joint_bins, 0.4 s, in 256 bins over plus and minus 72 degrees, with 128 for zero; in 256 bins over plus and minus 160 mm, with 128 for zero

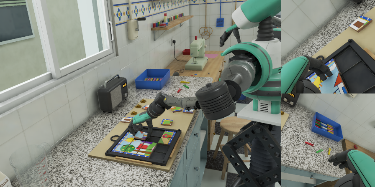R joints 92 99 -44 143 -80 91 -134, 295 -280 332, 0 -1 -100, 100 0 0, 96, tips 15 -12 123, 21 106 124, 4 106 125, -13 107 122, -28 104 102. L joints 96 104 -116 128 32 -49 70, 392 425 42, 9 4 -100, -93 -35 -10, 51, tips 15 -13 124, 24 -79 126, 7 -79 125, -10 -42 58, -22 -41 52. Torso joints 316. Base. Camera -341 1153 638, 66 -67 -36, -73 -68 -8

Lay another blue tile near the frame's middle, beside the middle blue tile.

128 128 128 128 128 128 128 255 128 128 128 128 128 128 128 128 128 128 128 128 128 128 128 127 127 127 127 126 129 130 96 128 129 128 128 128 128 128 128 128 128 128 128 128 128 128 128 128 128 128
